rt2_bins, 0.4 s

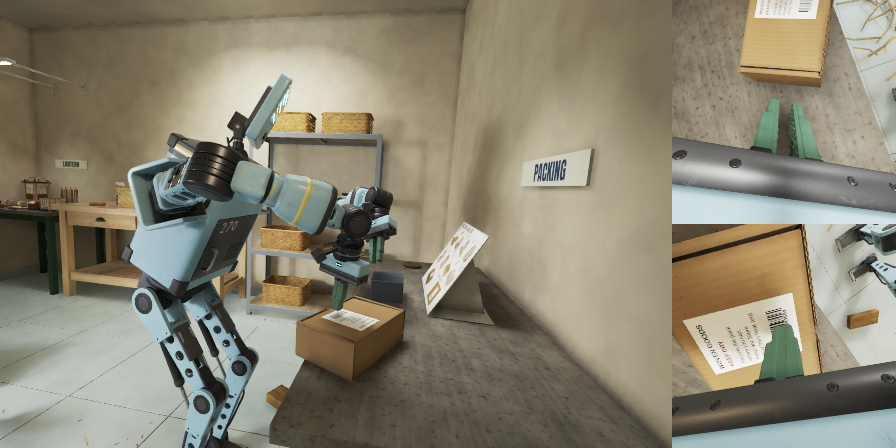R 554 -285 105, -13 6 -99, -91 38 14, 0. L 619 -86 183, 8 -58 -81, -84 40 -37, 12. Base. Camera 713 -1009 391, -23 97 -12, 97 24 5

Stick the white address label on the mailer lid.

0 127 126 139 128 128 128 162 133 138 130 128 128 128 134 128 128 128
